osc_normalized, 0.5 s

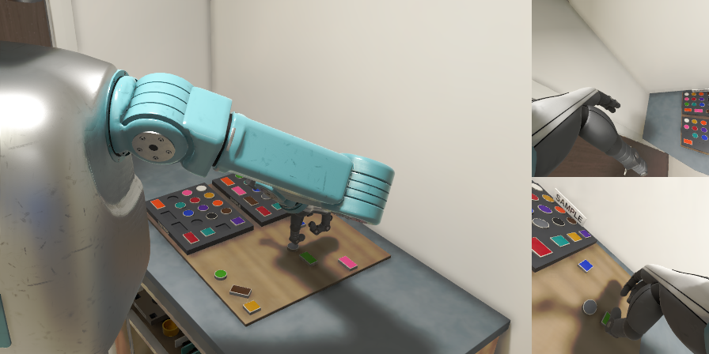R 397 -448 48, 1 0 -100, 66 -75 1, 15, tips 17 26 107, 17 68 108, 7 44 74. L 473 -8 598, 0 0 -100, -100 0 0, 96, tips 15 12 123, 21 -106 124, 4 -106 125. Base. Camera -668 -440 830, 86 7 -51, 10 -99 3

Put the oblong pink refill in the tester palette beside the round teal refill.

[-0.149, -0.443, -0.098, 0.003, 0.006, -0.006, 0.70, 0.000, 0.000, 0.000, 0.000, 0.000, 0.000, 0.000, 0.000, 0.000, 0.000, 0.000, 0.000, 0.000, 0.000, 0.000, -1.00, 0.000, 0.000, 0.000, 0.000, 0.000, 0.000, 0.000, 0.000, 0.000, 0.000, 0.000, 0.000]
